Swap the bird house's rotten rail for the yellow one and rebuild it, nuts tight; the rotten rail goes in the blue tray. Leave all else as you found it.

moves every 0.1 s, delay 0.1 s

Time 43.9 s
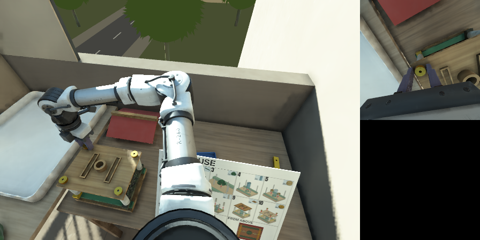C547 R407643343500600500582500442033e496568336

R500500499499544500500
R500500500499525500500
R500500501500511500500
hold
hold
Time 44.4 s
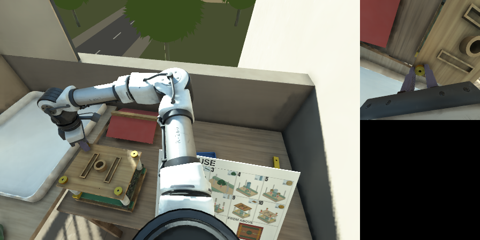C547 R407643343500600500549500413023e496567336

R500500501500500500493
R500500501500500500504
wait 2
R500500501500476500500
R500500501500452500500
R500499501501440500500
R500499501501440500500
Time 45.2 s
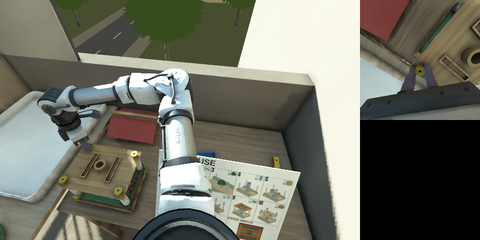C547 R407643343500600500580500440023e496568336

R500499501501440500500
R500499501501440500500
R500499501501440501500
R500499501500440501500
R499499501500440501500
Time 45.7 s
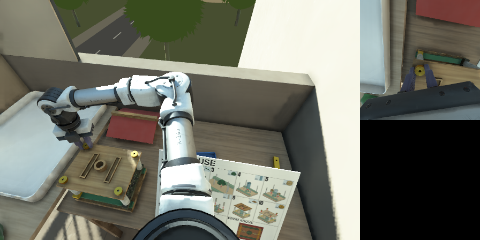C547 R407642343500600500591500541023e496571336

R499499501501441500500
R499499501501441501500e502508501
R500499501500440501500
R500498501500440501500
R500498501500440500500
